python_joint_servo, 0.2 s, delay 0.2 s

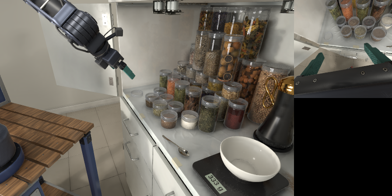R joints 50 -36 69 139 86 63 87, 478 299 226, 20 64 -74, 91 -41 -10, 110. Camera 818 -293 453, -33 83 -46, 93 37 0
arm.servo_j([0.879, -0.636, 1.199, 2.429, 1.506, 1.094, 1.515])
arm.gripper.move(0.110)

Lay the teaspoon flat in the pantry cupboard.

arm.servo_j([1.039, -0.659, 1.262, 2.477, 1.687, 1.078, 1.373])
